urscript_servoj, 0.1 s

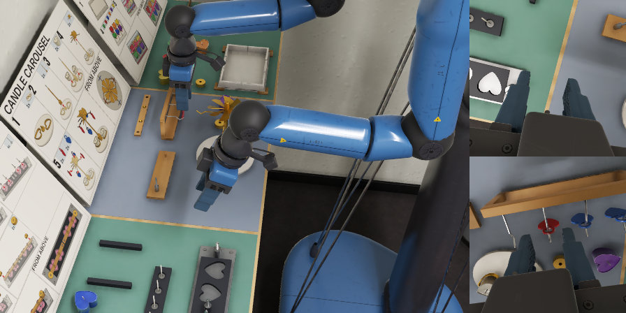R joints -14 20 68 0 -87 14, 537 -99 904, 0 0 -100, 1 -100 0, 34. L joints 5 -13 112 0 -76 0, 436 246 952, 38 3 -92, 8 -100 0, 40. Torso joints 845. Base. Camera 296 1131 1954, 6 -71 -70, -99 -12 3
servoj([-0.2501, 0.3413, 1.1806, -0.0024, -1.5239, 0.2396]) # right
rq_move(163) # right
servoj([0.0887, -0.2323, 1.9540, 0.0057, -1.3313, -0.0048]) # left
rq_move(147) # left
set_torso([0.845])
set_base([0.000, 0.000, 0.0000])

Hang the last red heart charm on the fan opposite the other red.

servoj([-0.2469, 0.3550, 1.1271, -0.0018, -1.4843, 0.2356]) # right
set_base([0.000, 0.000, 0.0002])
